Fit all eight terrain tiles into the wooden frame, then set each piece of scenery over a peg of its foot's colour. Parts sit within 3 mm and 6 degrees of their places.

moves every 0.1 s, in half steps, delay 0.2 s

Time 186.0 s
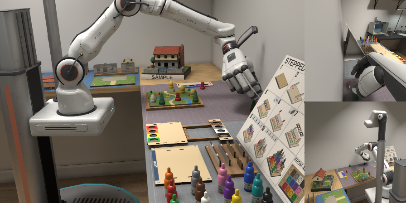C518 R601596559552583478460501408026t521543676i533590678m509590678r486557594l470556585e478508597

R498516501
hold
hold
hold
hold
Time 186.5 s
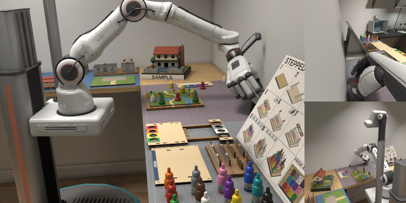C518 R603601558554581476459501409026t521543676i533590678m509590678r486557594l470556585e483514597

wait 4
R497498499
hold
hold
R497508499t500502500i500499500m500498500
R496520500t500504500i500497500m500496500
R496526500500502500500m500495500
R497526499t500504500i500496500m500495500
R497520499t500503500i500496500m500495500
R497512499t500503500m500495500
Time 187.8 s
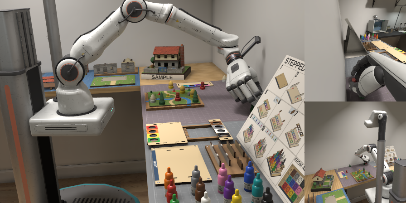C518 R603605558553581476458501409020t522546676i533588678m509586678r486557594l470556585e484515597

R497504499t500503500i500496500m500495500
Rt500503500i500496500m500499500
Rt500499500i500496500m500501500
Rt500501499i500501500m500498499
Rt500505498i499499499m500496499r500500497l500500498
